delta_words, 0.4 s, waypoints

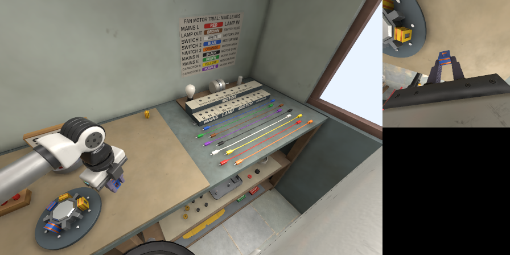R -236 467 244, 0 100 0, 40 0 92, 24. Base. Head -30 43. Camera 553, 0 68 74, 100 0 0

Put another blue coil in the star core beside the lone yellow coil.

R left 54 down 11 near 76 ccw 8 close 9 B500500500
